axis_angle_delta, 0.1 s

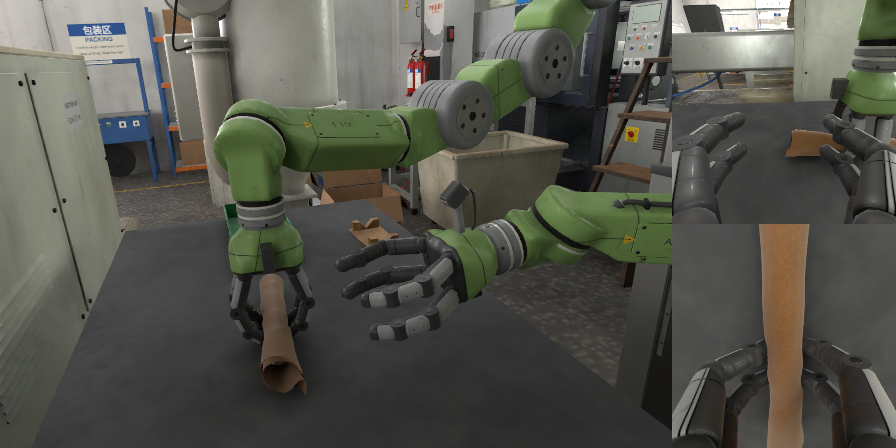R 635 -47 23, -1 0 -100, -100 6 1, 20, tips 18 -17 146, 18 19 146, -18 18 146, -18 -18 146. L 546 82 120, 99 2 -17, 1 -100 -5, 79, tips 18 48 147, 18 -48 147, -18 -48 146, -18 48 147. Base. Camera 675 510 358, -22 -92 -33, -97 25 -5

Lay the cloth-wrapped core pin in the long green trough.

right position: 0.0 0.0 1.1; rotation: -0.55 -0.83 -0.10 0.2; gripper: 0.5; thumb: 0.0 2.9 -1.5; index: 0.0 -4.1 -2.3; middle: 0.0 -4.0 -2.4; ring: 0.0 3.8 -2.2
left position: -0.1 0.0 0.0; rotation: 0.54 -0.84 0.00 0.1; gripper: 8.0; thumb: 0.0 0.1 0.0; index: 0.0 0.0 0.0; middle: 0.0 0.0 0.0; ring: 0.0 0.0 0.0
base: 0.0 0.0 0.0
